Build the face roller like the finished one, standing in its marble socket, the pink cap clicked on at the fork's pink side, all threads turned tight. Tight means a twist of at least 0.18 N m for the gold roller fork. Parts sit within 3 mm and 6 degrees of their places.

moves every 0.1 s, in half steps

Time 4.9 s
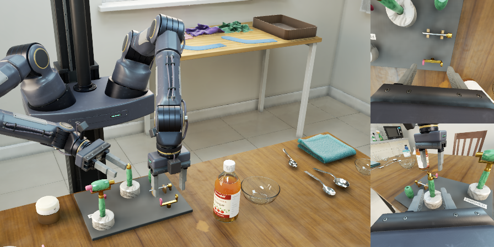C526 R457675526585526455453500412040e345625521 L495679506500600500590500544072e490580573

hold
hold
L499498504
R500498503 L501496506
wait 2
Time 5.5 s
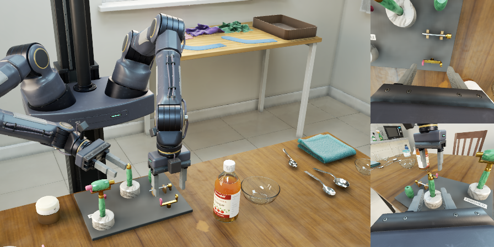C526 R457675526585526455453500412040e345625521 L495679506500600500590500545072e490579573

R500498503
hold
R504500501500500500494 L499502502500500500494
R512502497 L498512503
R522504492 L498526503
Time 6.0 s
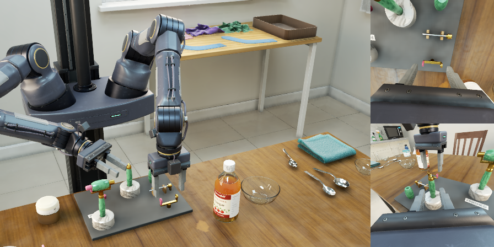C526 R459676526585526455453500412034e346625521 L494681506500600500590500545066e490580573

R531506486 L499538504
R534508483 L500540503
R531508486 L500534503
R523506490 L500524503
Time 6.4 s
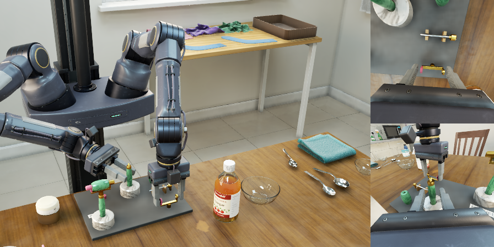C526 R465678523585526455453500412034e352627520 L494689507500600500590500545066e490584571

L500512503
hold
hold
R499498502500500500466 L499498502500500500460
L499498502500500500460
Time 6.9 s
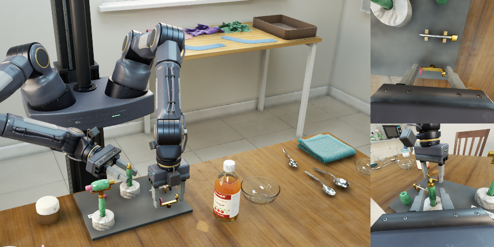C526 R466678522585526455453500412034e353627519 L494690507500600500590500545066e490586571

L499498502500500500460
hold
L502498501500500500460
L500498503500500500490
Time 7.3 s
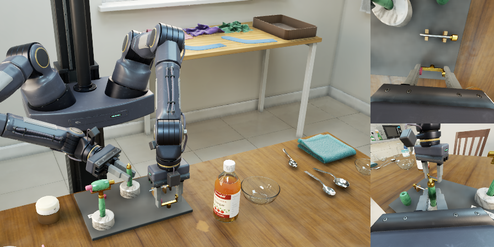C526 R466678522585526455453500412016e353627519 L494690507500600500590500545054e490586571

L500498503498500499490
L499498502498500499490
hold
hold
L500498503
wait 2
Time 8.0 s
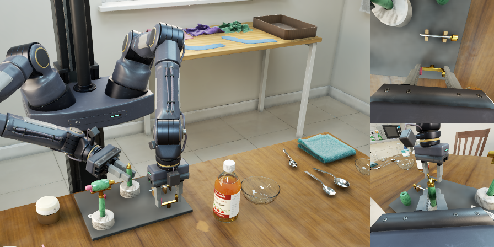C526 R466678522585526455453500412016e353627519 L494690507500600500590500545054e490585571

L500480503
L498460503
L487432507500502500500
L473414515502504501500
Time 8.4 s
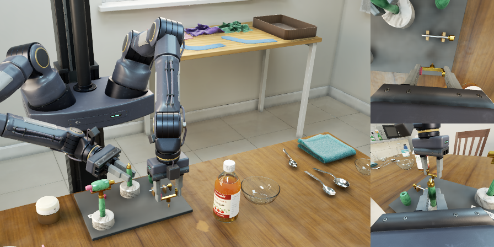C526 R466678522585526455453500412016e353627519 L493683507500600500590500544054e490580573

L455402526500506500500
L439404536500508500500
L422412545500512500500
L415428551502512501500
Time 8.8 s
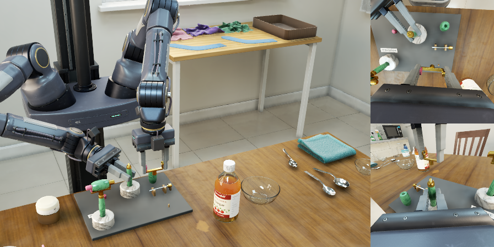C526 R466678522585526455453500412016e353627519 L484665512500600499592500540054e485563581

L416456549502512501500
L422480545500512500500
L440506535
L464518523
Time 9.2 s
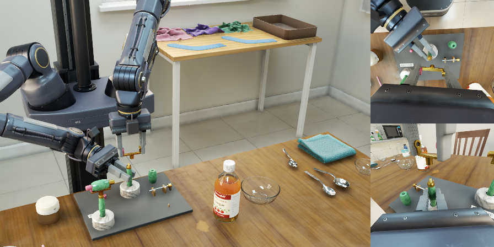C526 R466678522585526455453500412016e353627519 L465658522501600499595500532054e478555586

L486514512502500501500
L496504505
hold
hold
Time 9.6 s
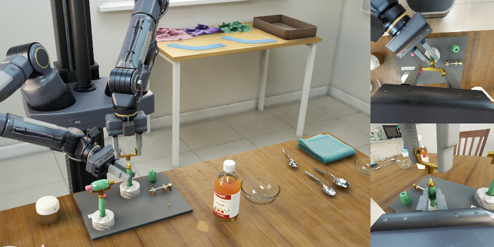C526 R466678522585526455453500412016e353627519 L464660524500600500595500532054e478555586

L500500503
L500504503
L500508503
L502510501
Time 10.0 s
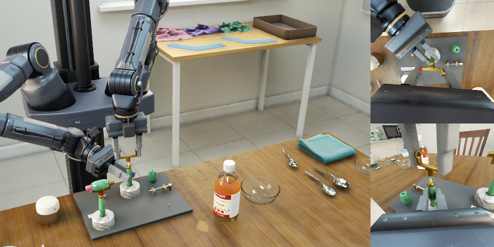C526 R466678522585526455453500412016e353627519 L464661524500600500595500532054e478556585

L502510501
L500508503
L500508503
L500510503
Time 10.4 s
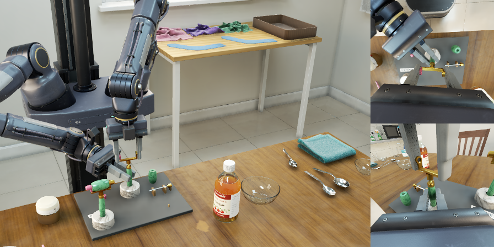C526 R466678522585526455453500412016e353627519 L464663524500600500595500532054e478557585

L500510500
hold
L500498503
hold
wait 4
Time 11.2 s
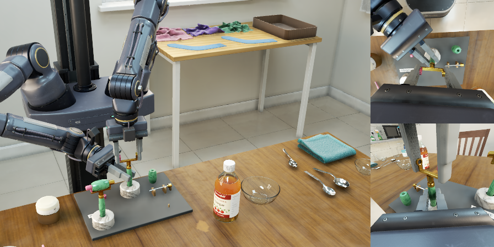C526 R466678522585526455453500412016e353627519 L464664524500600500595500532054e478557584

L500500503500526500500
L500500503500554500500
L500500503500582500500
L500500503500600500500
